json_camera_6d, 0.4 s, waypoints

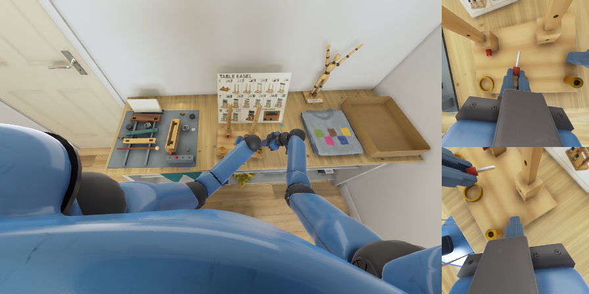R 235 -19 939, -55 14 82, 44 -79 43, 0. L 109 -16 900, -11 0 99, 91 40 10, 12. Base. Camera 1593, 0 -48 -88
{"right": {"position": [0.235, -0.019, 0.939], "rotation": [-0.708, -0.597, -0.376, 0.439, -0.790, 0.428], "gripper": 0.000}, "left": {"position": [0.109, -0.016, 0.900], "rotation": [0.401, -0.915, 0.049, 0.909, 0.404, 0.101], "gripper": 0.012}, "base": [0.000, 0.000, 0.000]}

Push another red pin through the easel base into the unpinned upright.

{"right": {"position": [0.235, -0.006, 0.950], "rotation": [-0.714, -0.595, -0.370, 0.432, -0.790, 0.436], "gripper": 0.000}, "left": {"position": [0.160, -0.010, 0.908], "rotation": [0.144, -0.987, -0.073, 0.989, 0.143, 0.020], "gripper": 0.000}, "base": [0.000, 0.000, 0.000]}
